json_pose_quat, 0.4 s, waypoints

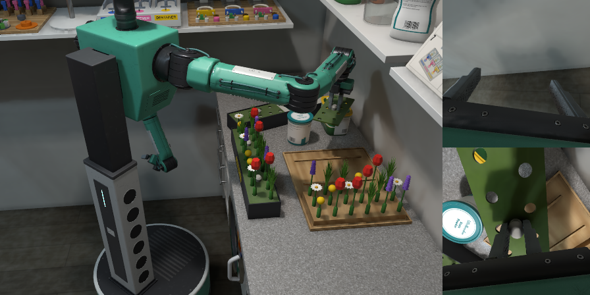R 561 -600 1115, 1 0 -100, 16 -99 0, 22. L 330 286 586, 24 86 -44, 59 -49 -64, 110. Base. Camera -894 -1175 1939, 65 52 -56, 62 -79 -2
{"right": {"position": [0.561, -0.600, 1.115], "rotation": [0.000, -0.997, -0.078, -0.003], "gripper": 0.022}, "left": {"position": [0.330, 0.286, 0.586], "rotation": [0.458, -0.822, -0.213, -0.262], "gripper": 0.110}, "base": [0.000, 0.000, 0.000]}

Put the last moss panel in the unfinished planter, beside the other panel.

{"right": {"position": [0.652, -0.508, 1.132], "rotation": [0.000, -0.990, 0.142, -0.001], "gripper": 0.001}, "left": {"position": [0.330, 0.286, 0.587]}}
